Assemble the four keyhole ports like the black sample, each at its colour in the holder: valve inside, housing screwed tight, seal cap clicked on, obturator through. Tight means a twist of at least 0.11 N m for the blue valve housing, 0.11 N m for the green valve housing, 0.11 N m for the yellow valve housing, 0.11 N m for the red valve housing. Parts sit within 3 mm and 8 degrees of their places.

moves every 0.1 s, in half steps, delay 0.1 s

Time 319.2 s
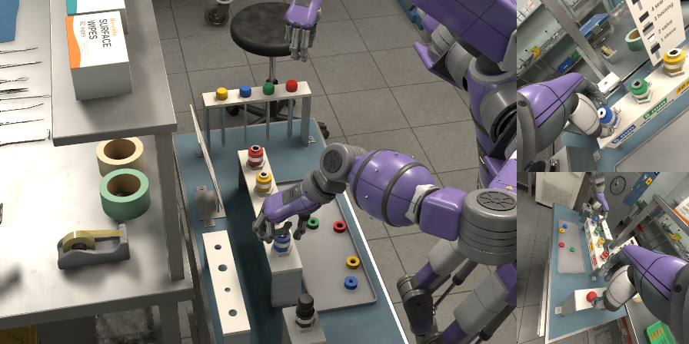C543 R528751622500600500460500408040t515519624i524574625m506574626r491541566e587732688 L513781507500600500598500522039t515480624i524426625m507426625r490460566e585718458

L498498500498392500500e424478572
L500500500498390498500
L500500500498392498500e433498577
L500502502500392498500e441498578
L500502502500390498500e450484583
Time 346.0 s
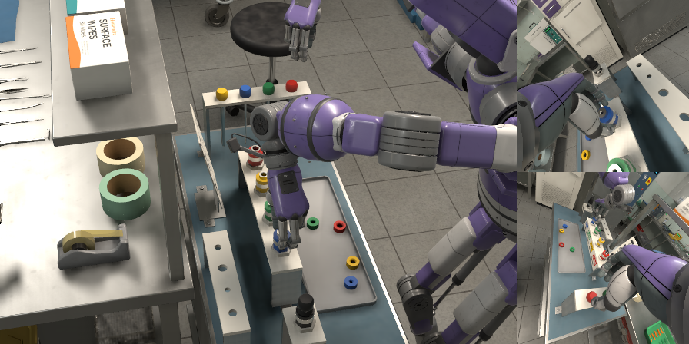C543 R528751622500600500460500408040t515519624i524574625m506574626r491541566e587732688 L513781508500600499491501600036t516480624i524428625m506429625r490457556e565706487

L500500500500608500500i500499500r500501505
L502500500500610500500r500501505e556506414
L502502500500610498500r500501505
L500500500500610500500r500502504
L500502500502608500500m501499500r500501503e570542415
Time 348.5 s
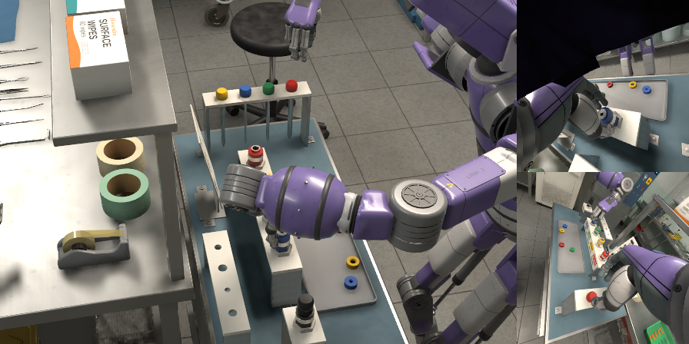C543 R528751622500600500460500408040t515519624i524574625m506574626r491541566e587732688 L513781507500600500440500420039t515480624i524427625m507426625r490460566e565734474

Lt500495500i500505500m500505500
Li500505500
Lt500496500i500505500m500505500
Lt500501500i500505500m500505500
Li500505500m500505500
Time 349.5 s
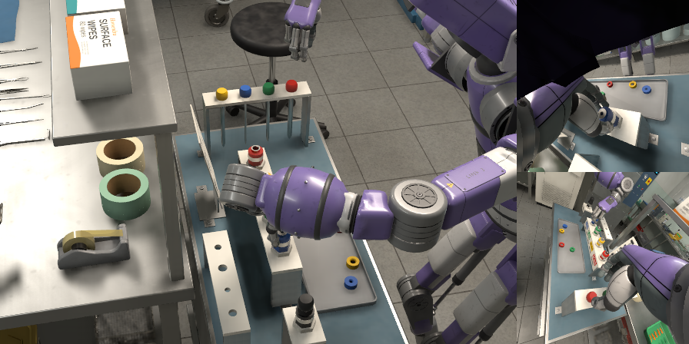C543 R528751622500600500460500408040t515519624i524574625m506574626r491541566e587732688 L513781507500600500440500420026t516475624i524434625m506433625r490460563e565734474

L500500500500472500500r500500497
L500500500500444500500e537498453
L500500500500418500500i499506499r500500497
L500500500500400500500e575492424
L500500500500392502500r500499497
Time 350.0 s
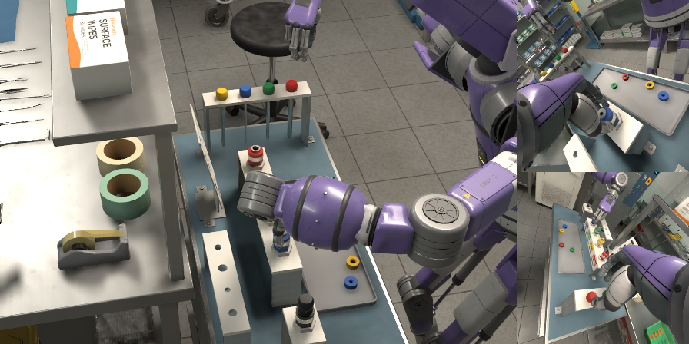C543 R528751622500600500460500408040t515519624i524574625m506574626r491541566e587732688 L513781507500600499493499400026t515474624i524434625m506433625r490459559e576733462

L500500500502390502500
L500498500502396502500e569474455
L500500500502406502500r500499498e551456474
L500500500502410502500
L502500500502418500500
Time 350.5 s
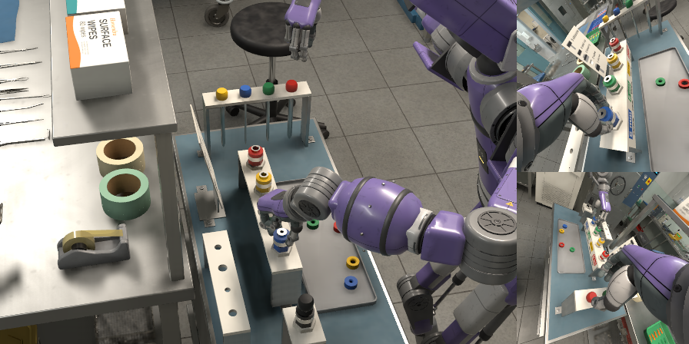C543 R528751622500600500460500408040t515519624i524574625m506574626r491541566e587732688 L513781507499600499575500434026t515474624i524434625m506433625r490458556e593725451

L500500502500420498500
Re500500500 L500500500500414498500e491492507
L500500500500408500500
L500500500500400500500
L500500500500392500500
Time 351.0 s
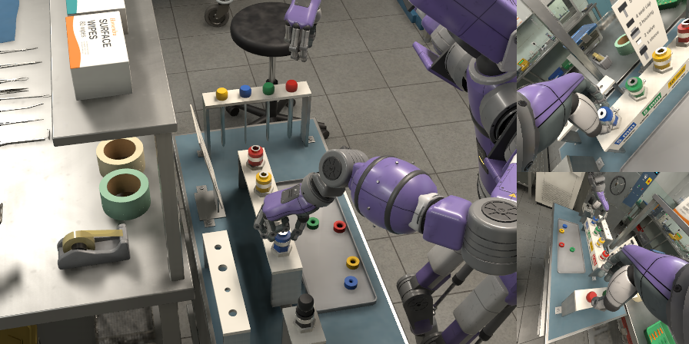C543 R528751622500600500460500408040t515519624i524574625m506574626r491541566e587732688 L513781508500600500600500508026t515474624i524434626m506433625r490458556e589722454

L500500500498388500500e427478559
L500500500498386500500
L500500500498384498500e419490581
L500500502500386498500e427496582
L500500502498386496500e438482586
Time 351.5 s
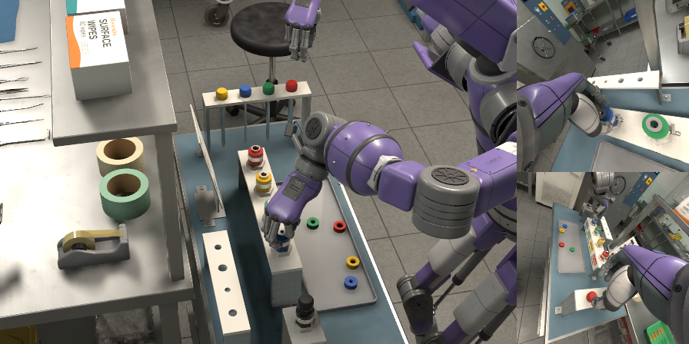C543 R528751622500600500460500408040t515519624i524574625m506574626r491541566e587732688 L513781507499600500545500589026t515474624i524434626m506433625r490458556e570719471

L502500502498388496500e449458595
L502500502500386498500e457462592
L500498502500386500500e466480581
L500498502500394500500
L500500502500414498500e480520537
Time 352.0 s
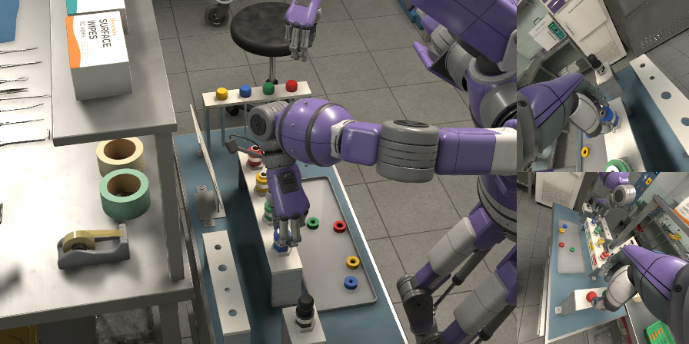C543 R528751622500600500460500408040t515519624i524574625m506574626r491541566e587732688 L513780508499600500449500586026t515474624i524434626m506433625r490458556e560713492

L500502500500442498500
L500500500500472500500
hold
hold
hold
L500502500
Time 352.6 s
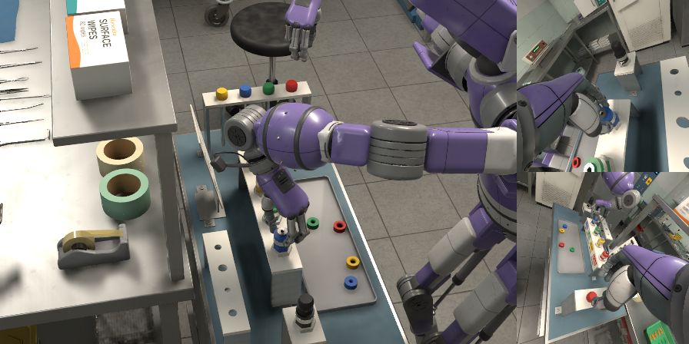C543 R528751622500600500460500408040t515519624i524574625m506574626r491541566e587732688 L513781507500600500427500569026t515474624i524434626m506433625r490458556e558716495

L500504500
hold
L500502500500504500500
L500502500500526500500
L500502500500554500500
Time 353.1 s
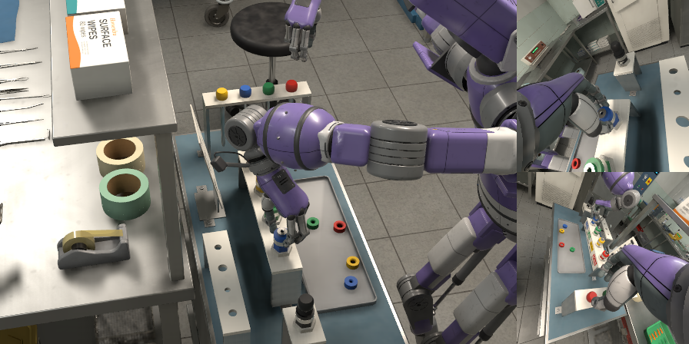C543 R528751622500600500460500408040t515519624i524574625m506574626r491541566e587732688 L513781507500600500433500574026t515474624i524434626m506433625r490458556e559715494

L500502500500584500500
L500502500500602500500e528462466
L500502500500610500500i499507498r500499500
L500502500500610498500
L500502500500610498500e546482436
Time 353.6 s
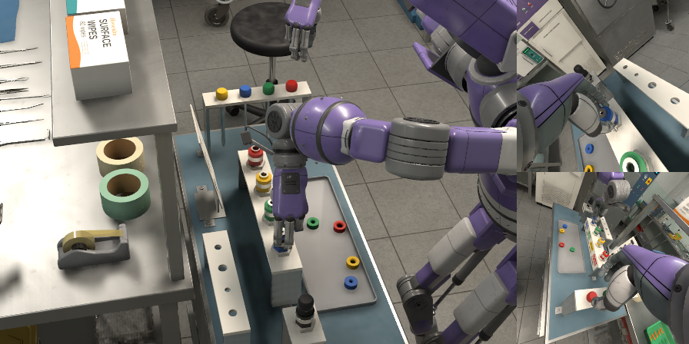C543 R528751622500600500460500408040t515519624i524574625m506574626r491541566e587732688 L513781507500600499516501599026t516474624i524434625m506433625r490457556e567707483

L500502500500608500500
L502502500502608500500e563498422
L502504502502612500500
L500502502502610500500e570536415
L502502500500610500500
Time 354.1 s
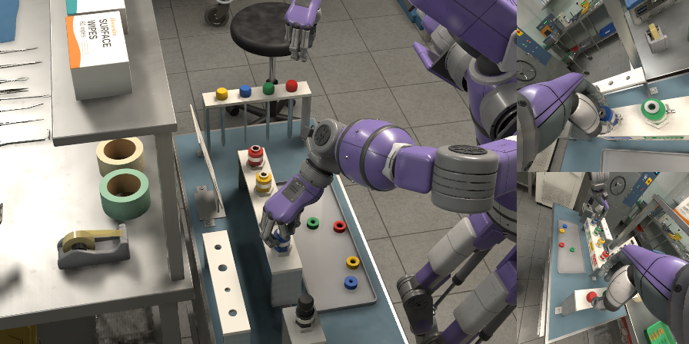C543 R528751622500600500460500408040t515519624i524574625m506574626r491541566e587732688 L513781508500600499592501539026t515474624i524434625m506433625r490457556e583709463

L502502500500602500500
L502504500502594498500
L500504500502584498500
L500502498502580500500
L498502498502574500500e500542486
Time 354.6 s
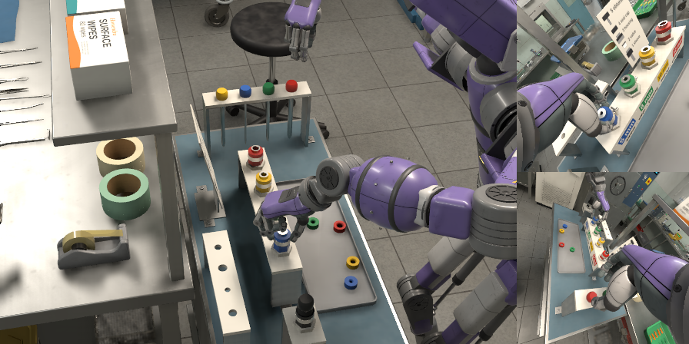C543 R528751622500600500460500408040t515519624i524574625m506574626r491541566e587732688 L513781508499600499590500457026t515474624i524434625m506433625r490457556e593717453

L498502500502578498500e487572492
L500502500500584498500e474582499
L500502500500588500500
L500502500500598500500
L500502500500608498500
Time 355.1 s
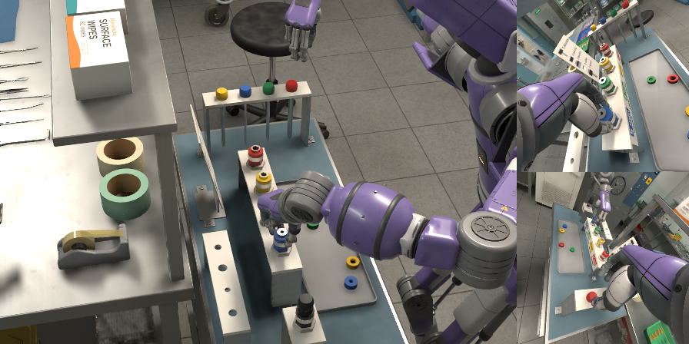C543 R528751622500600500460500408040t515519624i524574625m506574626r491541566e587732688 L513781507499600500533500406026t516475624i524434625m506433625r490457556e586732455

L500502500500612498500
L500502500500608500500
L500502502500590500500e432496571
L500500502500568498500
L500500502498540500500
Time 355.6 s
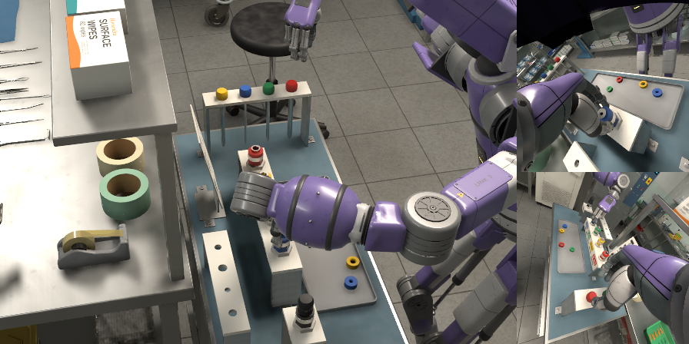C543 R528751622500600500460500408040t515519624i524574625m506574626r491541566e587732688 L513781507500600502449501414026t516475624i524435625m506434625r490457556e567735472

hold
L500500500
hold
hold
Lt500492499i499504499m500503499
Lt500498500i500501500m500501500
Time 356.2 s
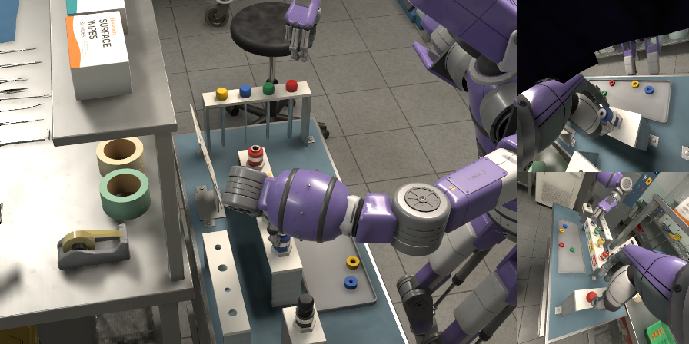C543 R528751622500600500460500408040t515519624i524574625m506574626r491541566e587732688 L513781508500600500445500417026t516475624i524435625m506434625r490457556e566734473

Lt500501500i500499500m500499500
Lt500501500i500498500m500498500
Lt500501500i500498500m500498500
Lt500502500i500497500m500497500
Lt500505500i500493500m500494500r500501502
Lr500501505
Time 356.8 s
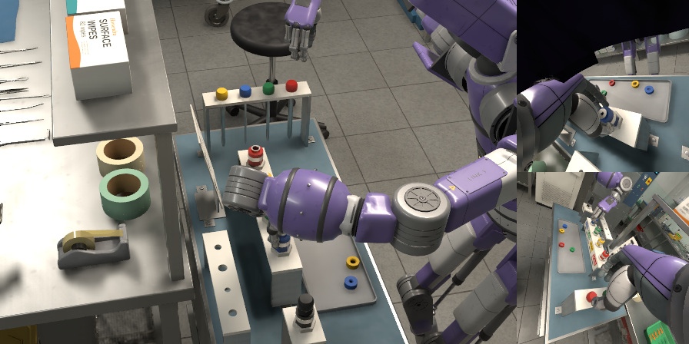C543 R528751622500600500460500408040t515519624i524574625m506574626r491541566e587732688 L513781508500600500445500417034t516479624i524430625m506430625r490457556e566734473

Lt499502500m500496500r500501505
Lr500501505
L500500500500494500500r500501505
L500500500500470500500r500501504e517494476
L500500498500444500500r500501503
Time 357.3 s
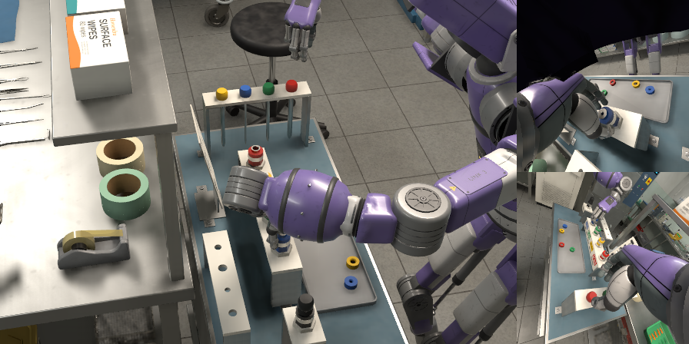C543 R528751622500600500460500408040t515519624i524574625m506574626r491541566e587732688 L513781508500600500452500412040t515481624i524426625m506426625r490459564e568734471

L500500496500416500500
L502500498500400500500e577494426
L502498500500394500500r500500501
L502498500502392502500e576478444
L500498500502400502500
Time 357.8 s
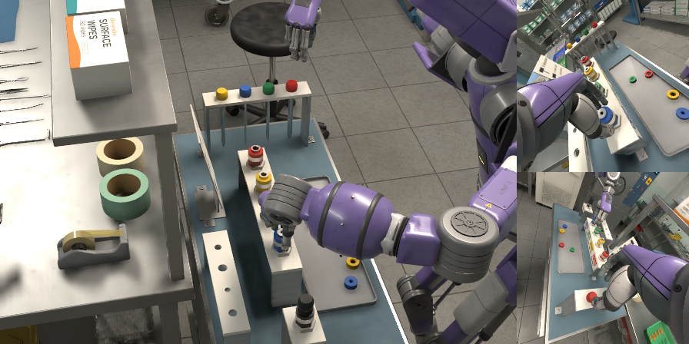C543 R528751622500600500460500408040t515519624i524574625m506574626r491541566e587732688 L513781507500600499537499407040t515481624i524426625m506426625r490460566e586731454

L500498500502410502500e547462476
L500500500500412502500
L500500502502418502500
L502500502502418500500
Re502500500 L500500500500412500500e489490507
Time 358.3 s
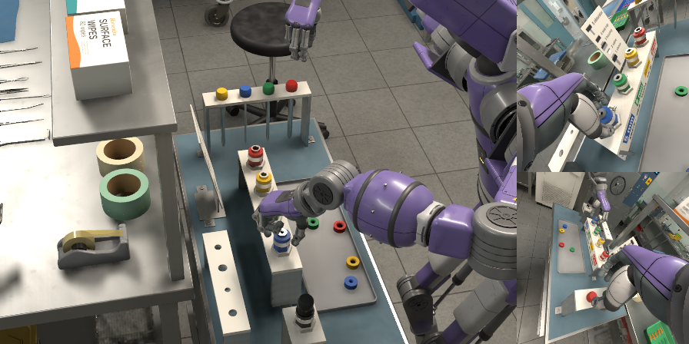C543 R528751622500600500460500408040t515519624i524574625m506574626r491541566e587732688 L513781507500600500592500460040t515481624i524426625m506426625r490460566e594723451

L498500500500406500500
L498500500500402500500
L498500500500396500500
L498500500498390500500e427480559
L498500500498388500500
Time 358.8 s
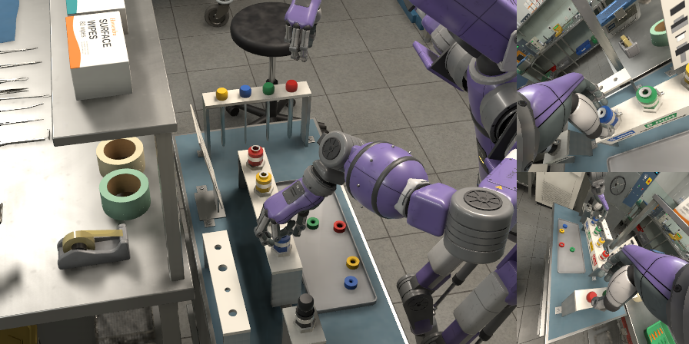C543 R528751622500600500460500408040t515519624i524574625m506574626r491541566e587732688 L513781507500600500588500548040t515481624i524426625m506426625r490460566e581720460

L498500500498390500500e423488580
L500500500500390498500e433490579
L502502500500390498500e444474584
L502502502500390498500e451462591
L500500502498400498500e460468584
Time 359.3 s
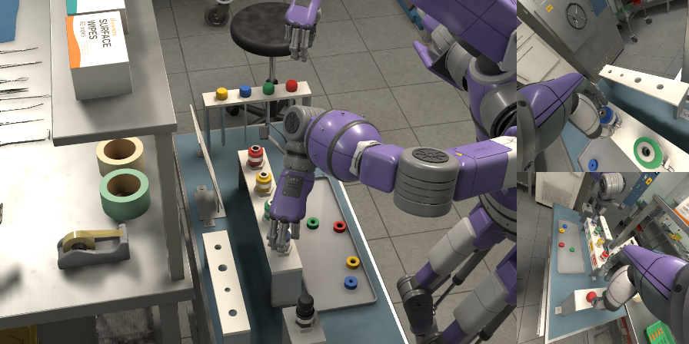C543 R528752622500600500460500408040t515519624i524574625m506574626r491541566e587732688 L513782507500600500506500600040t515481624i524426625m506426625r490460566e565714481

L500496502498420500500e473486560
L500498500500448500500
Le492498515
L500500500500496500500
hold
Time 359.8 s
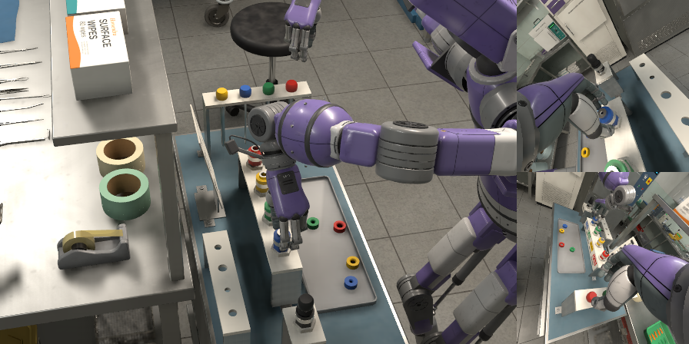C543 R528751622500600500460500408040t515519624i524574625m506574626r491541566e587731688 L513781507500600499465500594040t515481624i524426625m506426625r490460566e561712490

Lt500499500i500501500
Lt500494500i500505500m500505500
hold
Lt500495500i500505500m500505500
Lt500495500i500505500m500505500
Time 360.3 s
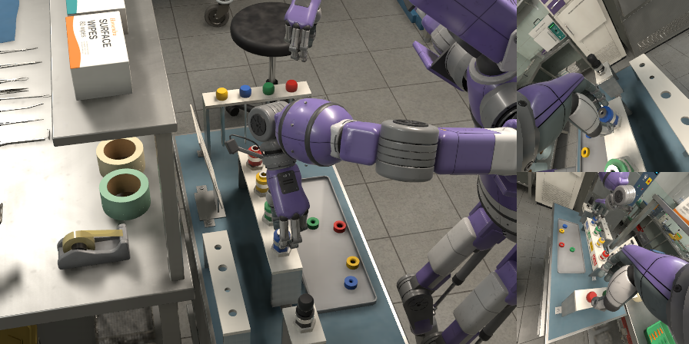C543 R528751622500600500460500408040t515519624i524574625m506574626r491541566e587732688 L513781508500600499466501594030t515476625i524431625m506431625r490460566e561712490

Li500505500m500505500
Lt500499500i500501500m500501500
Lt500495499i499502499m500502499r500500499
Lt501490497i499504498m500503498r500500497
Lt501488497i499505499m500505498
Lr500500497
L500500500500516500500t501489497i499507499m500506498r500500497
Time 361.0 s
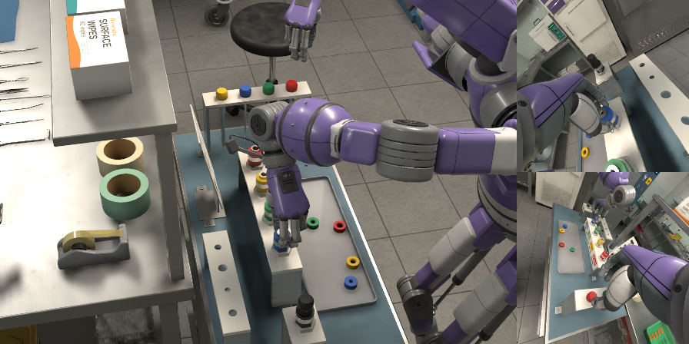C543 R528751622500600500460500408040t515519624i524574625m506574626r491541566e587732688 L513781508500600499466501594027t515474624i524432625m506432625r490460564e561712490

L500500498500542500500
L500500498500570500500r500500497
L500500498500592500500e536476451
L500500500500604500500r500499497
L500500500500608500500e554486431
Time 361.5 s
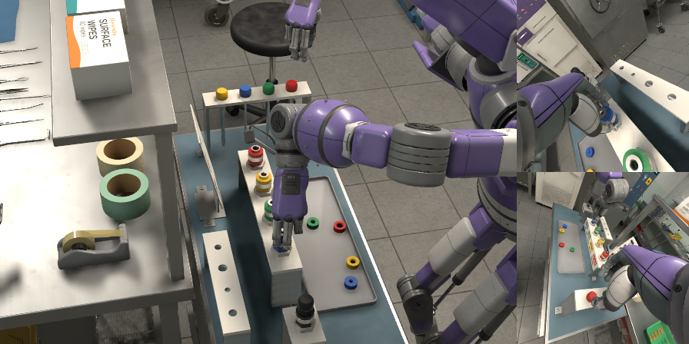C543 R528751622500600500460500408040t515519624i524574625m506574626r491541566e587731688 L513781507500600499521501598026t515474624i524433626m506433625r490459560e569708480

L502500500502610498500
L502500500502610498500t500488498r500499498e569504421
L500500500500608500500
L500500500500606500500e568524431
L500500500502600500500
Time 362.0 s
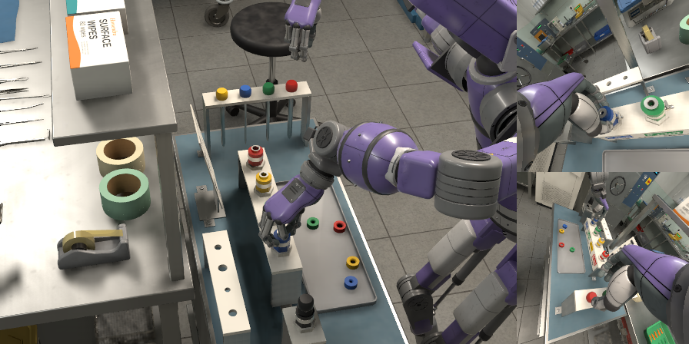C543 R528751622500600500460500408040t515519624i524574625m506574626r491541566e587732688 L513781507500600499594500535026t515474624i524433626m506433625r490458556e586710460

L500500500502592500500e547520460
L500500500502584500500
L500500500502580500500
L498500498502580500500e507550479
Re498500500 L498500498500578502500e494572483
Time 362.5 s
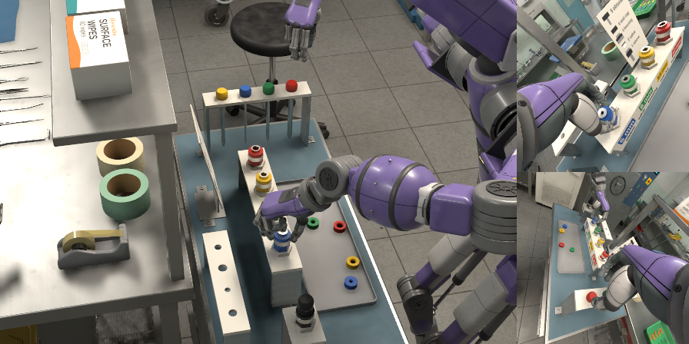C543 R528751622500600500460500408040t515519624i524574625m506574626r491541566e587731688 L513781508500600500590500457026t515474625i524433626m506433625r490458556e593717453

L498500500500586502500e481586492
L500500500500590500500
L500500500500598500500
L500500502500606500500
L500500502500610500500
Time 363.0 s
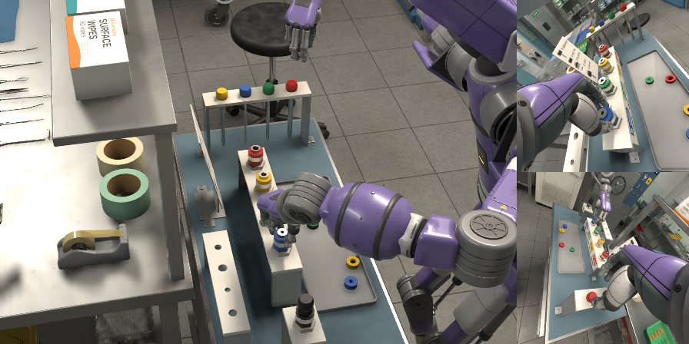C543 R528751622500600500460500408040t515519624i524574625m506574626r490541566e587732688 L513781507500600500530500405026t515474625i524433626m506433625r490458556e583733456

L500500502500608500500
L500500502500596500500e426500574
L500500502498578500500
L500498502496550500500e465488545
hold
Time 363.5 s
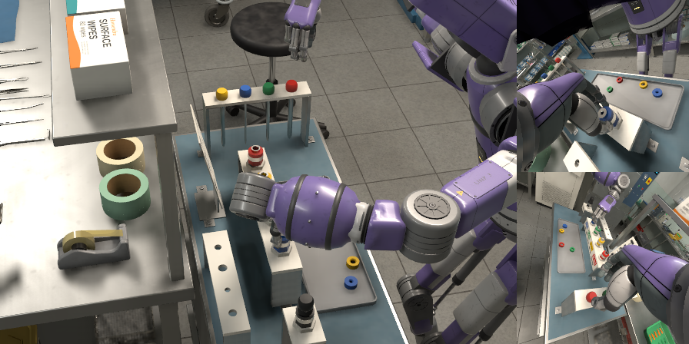C543 R528751622500600500460500408040t515519624i524574625m506574626r491541566e587732688 L513781507500600502450501413026t515474625i524433626m506433625r490458556e567734472

hold
hold
hold
Lt501490498i500505499m500504499r500499499
L500500500500498500500t500496499i500502499m500502499r500499500
L500500500500494500500t500501500i500499500m500499500r500501500
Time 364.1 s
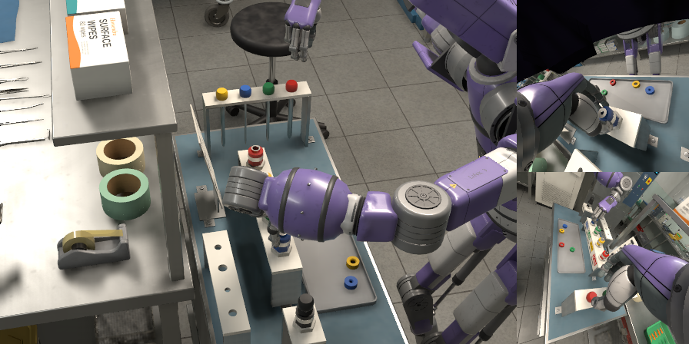C543 R528751622500600500460500408040t515519624i524574625m506574626r491541566e587732688 L513781507500600500447500415027t515474625i524433626m506433625r490457556e567733473

L500500500500488500500t500501500m500499500r500501501
L502500500500468500500t500501500i500498500m500498500
L502500500500444500500t500502500i500498500m500498500
L500500498500420500500t500505500i500495500m500495500e559492438
L500500498500404500500i500495500r500501504
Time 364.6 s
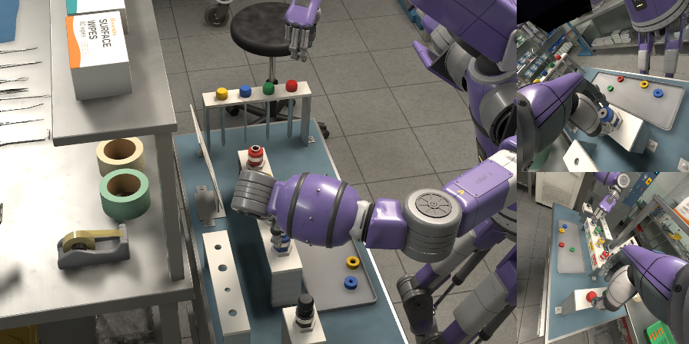C543 R528751622500600500460500408040t515519624i524574625m506574626r491541566e587732688 L513781508500600500475500403032t515477625i524430626m506430625r490458557e575733463

L502500500502396500500t500503500r500501505
L502500500502396502500r500501505e572476449
L500500500500402502500r500501505
L500498500500408502500r500501504e546458478
L500500502502414500500t500499500r500500503
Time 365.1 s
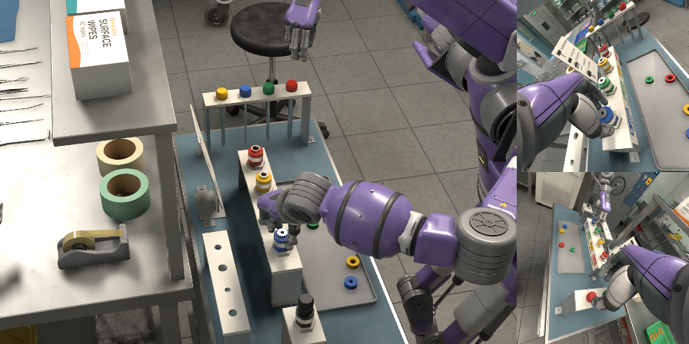C543 R528751622500600500460500408040t515519624i524574625m506574626r491541566e587731688 L513781507500600499562499421040t515481625i524426626m506426625r490460563e591726452

L500500500502416500500r500500502
L500502500500420500500
L500500500500414500500e487494508
L500500500500408500500
L498500500500400500500
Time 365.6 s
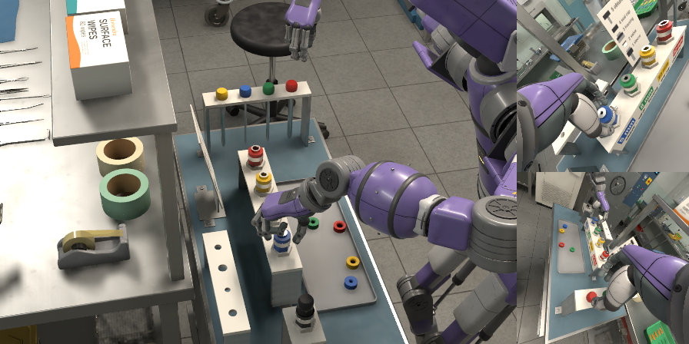C543 R528752622500600500460500408040t515519624i524574625m506574626r491541566e587733688 L514782507501600500599499487039t515480625i524426626m506426625r490460566e591722453

L496494500498396502500
L498500500498392500500
L498500500498390500500e423482574
L500500500498390500500e427480580
L500500500498392498500
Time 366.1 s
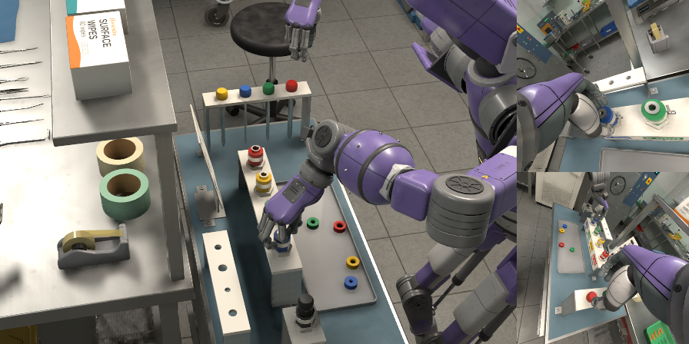C543 R528751622500600500460500408040t515519624i524574625m506574626r491541566e587731688 L513781507499600500568501574039t515480625i524426626m506426625r490460566e573717469

L502508500500392496500e442488582
L500504502500394498500e454470584
L500498502498404500500e465474575
L500496502498422500500e473486560
L500498500500448500500e485490538
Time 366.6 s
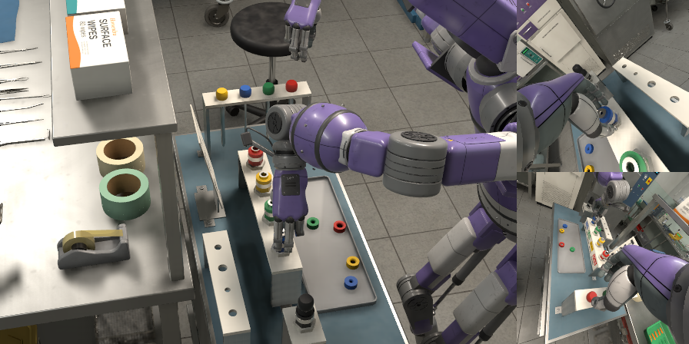C543 R528751622500600500460500408040t515519624i524574625m506574626r491541566e587732688 L513781508500600499482501598039t515480625i524426626m506426625r490460566e562713488

L500500500500476500500
hold
hold
Lt500498500i500501500
Lt500494500i500506500m500505500
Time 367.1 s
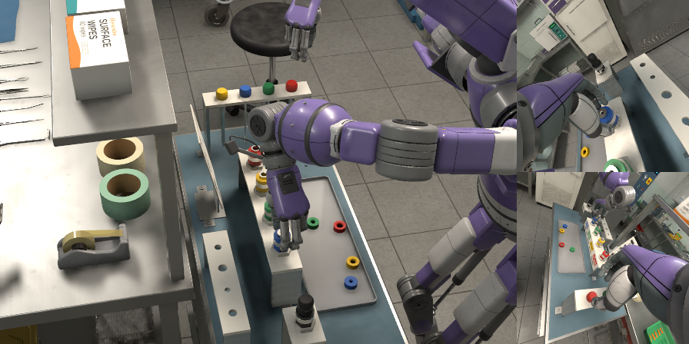C543 R528751622500600500460500408040t515519624i524574625m506574626r491541566e587731688 L513781508500600499465501594039t515480625i524426626m506426625r490460566e561712490

hold
Lt500494500i500506500m500505500
Lt500494500i500506500m500505500
Lt500499500i500501500m500505500
Lt500497499i499502499m500501500
Lt501493498i499504499m500501499r500500499
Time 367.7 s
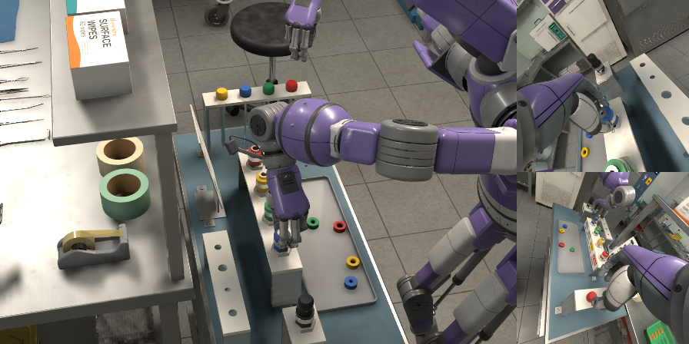C543 R528751622500600500460500408040t515519624i524574625m506574626r491541566e587731688 L513781507500600499465501594028t515475625i524432626m506433626r490460566e561712490

Lt501487497i499506499m500503498r500500497
L500500500500518500500t501489498i499505499
L500500500500542500500i499506499r500500497
L500500498502570500500r500500497e526476467
L500500498502592500500m500504499
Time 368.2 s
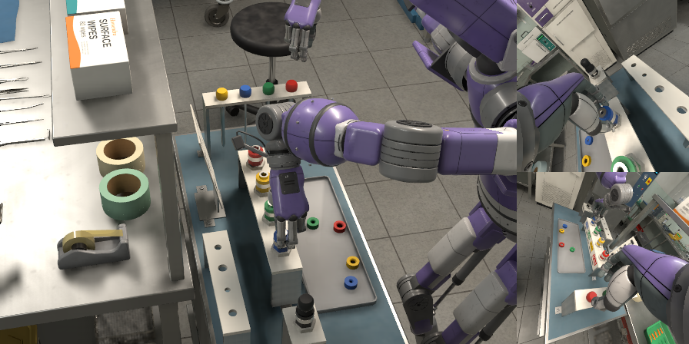C543 R528751622500600500460500408040t515519624i524574625m506574626r491541566e587731688 L513781507500600499493501600026t515473625i524432626m506432625r490460562e564709486

L500500500500606500500t500488497i499507498r500500497
L500500500500606500500t501487497m500505499r500500497e552486433
L500500500500608500500
L500500500500606500500r500499498e563506426
L500500500502608500500m500505498r500499498
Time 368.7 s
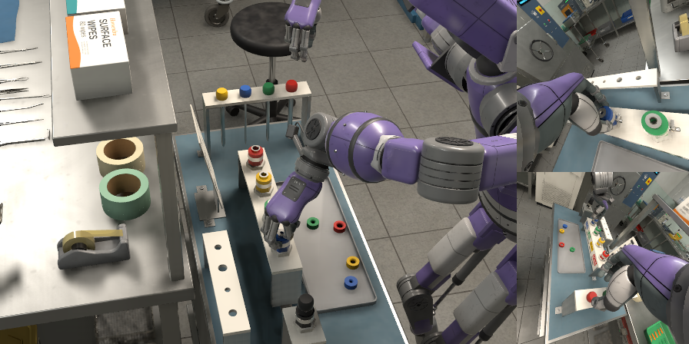C543 R528751622500600500460500408040t515519624i524574625m506574626r491541566e587732688 L513781507500600499579501562026t515473625i524433626m506433625r490460558e578707468

L500500500502610500500e571540421
L502500500500604500500
L500500500500594500500r500499499
L500502500502586498500
L500500498502580500500
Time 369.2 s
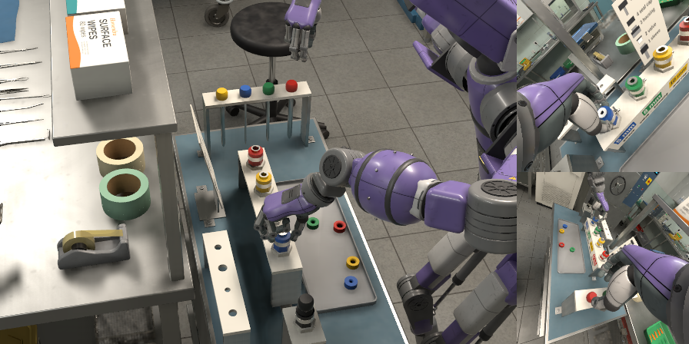C543 R528751622500600500460500408040t515519624i524574625m506574626r491541566e587731688 L513781508500600499597500475026t515473625i524433626m506433625r490458556e592715454

L498500498502578500500e506540483
L498500500500580500500e493568489
L498500500500586500500e477582497
L500500500500590500500
L500500500500598500500
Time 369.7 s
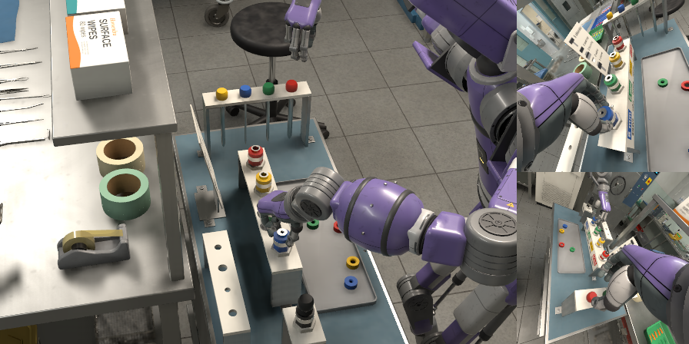C543 R528751622500600500460500408040t515519624i524574625m506574626r491541566e587732688 L513781507501600500554499416026t515473625i524433626m506433625r490458556e589730453

L500500502500606500500
L500500502502610500500t500487497r499499500
L500500502500608500500
L500500502500596500500
L500500502500574500500e445490563
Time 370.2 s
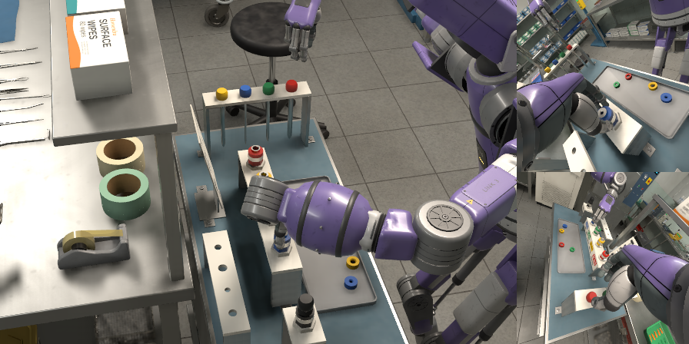C543 R528751622500600500460500408040t515519624i524574625m506574626r491541566e587732688 L513781507500600501464501407026t515473625i524433626m506433625r489457556e571736468

L500500502498544500500
hold
hold
hold
hold
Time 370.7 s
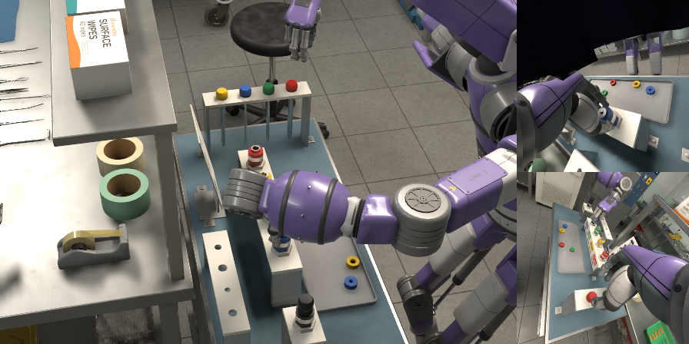C543 R528751622500600500460500408040t515519624i524574625m506574626r491541566e587731688 L513781507500600501447501415026t515473625i524433626m506433625r489457556e567734473

Lt500490497i500505499m500503499
Lt500496499i500502499m500501499
L500498500500496500500t500501500i500499500m500499500
L500498500500490500500t500501500m500499500
L500500500500474500500t500502500i499498500m500498500
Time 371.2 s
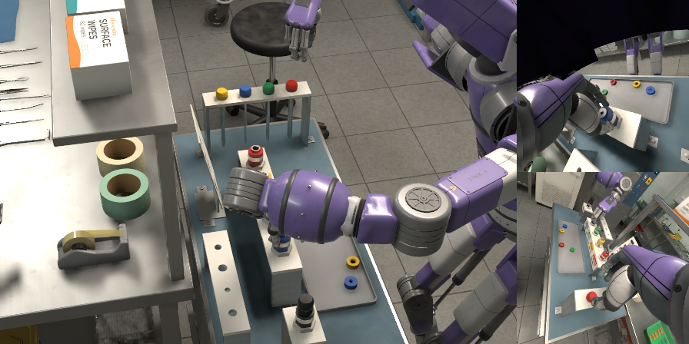C543 R528751622500600500460500408040t515519624i524574625m506574626r491541566e587731688 L513781508500600500450501414029t515475625i524432626m506432625r489457556e567734472

L500502500500456500500t500502500i500497500m500498500
L500502498500436500500t500505500i500495500m500495500r500500501e546496448
L502504498500420500500t500505500r500501505
L502502500500414500500
L502502500500412502500t500501500r501501505e564486448
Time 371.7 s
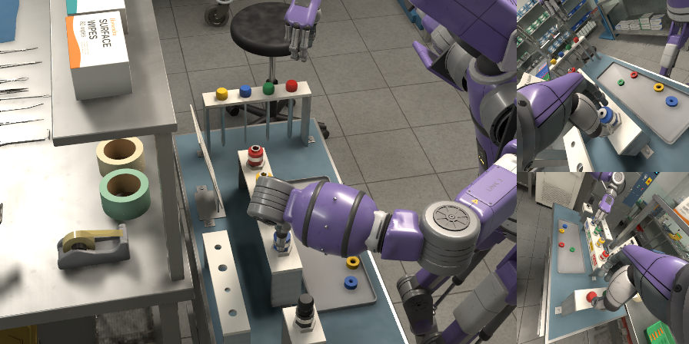C543 R528751622500600500460500408040t515519624i524574625m506574626r491541566e587732688 L513782507501600500507500400039t515481625i524427626m506427625r489458560e580734459

L500502500500412502500r501501505
L500502500502416502500
L500502500502428500500r500501503
L500502500502442500500r500501502
L500502500500468500500
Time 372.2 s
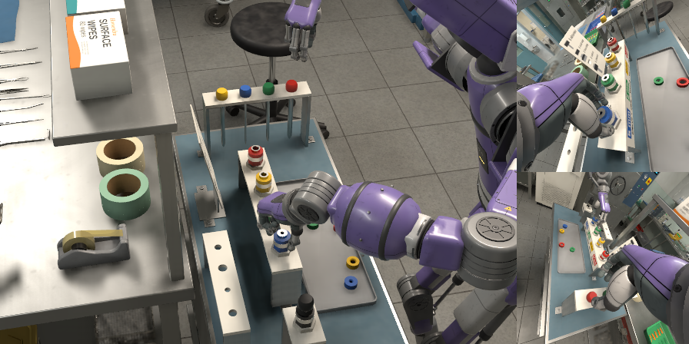C543 R528751622500600500460500408040t515519624i524574625m506574626r491541566e587731688 L513783507500600500569500428039t515481625i524426626m506426625r490459565e592729451

L500500500500490500500
hold
L500500500
Lt500496500i500504500m500502501
Lt500493500i500506500m500504501
Li500506500m500505500
